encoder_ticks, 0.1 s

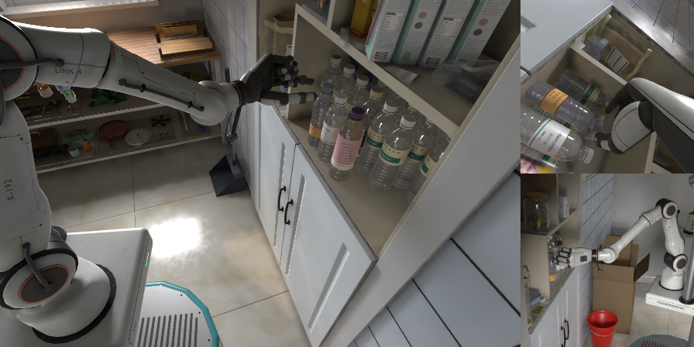R joints -46 13 117 37 -49 -94, 645 435 196, 99 -12 -4, 12 99 0, 33, tips 21 29 176, 22 104 178, 9 62 105, -14 57 94, -31 56 84. Torso joints 479. Base. Camera 440 -268 613, 7 68 -73, 100 -10 1
1520,2201,3384,2471,1496,981,33,21,29,176,22,104,178,9,62,105,-14,57,94,-31,56,84,479,0,0,2048

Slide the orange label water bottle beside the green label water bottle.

1522,2204,3381,2469,1497,982,31,21,31,176,21,102,178,9,61,105,-14,57,94,-30,56,84,479,0,0,2048
